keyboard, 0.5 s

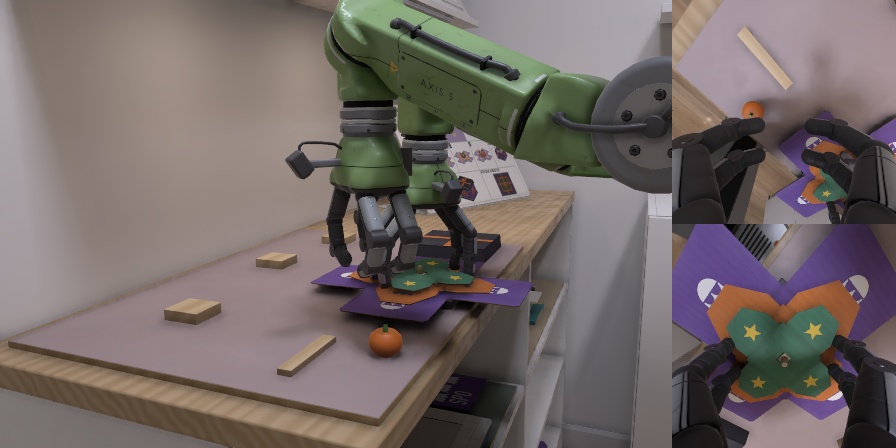R 112 221 830, -2 100 5, -95 0 -32, 108, tips 18 -62 147, 18 61 147, -18 60 146, -18 -61 146. L 34 179 669, 0 100 0, -35 0 94, 38, tips 19 27 130, 18 -27 131, -18 -27 131, -18 27 130. Base. Camera 1124, 0 18 98, 100 2 0

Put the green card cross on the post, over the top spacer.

R> a1 w1 k3 l1 x2 L> x1
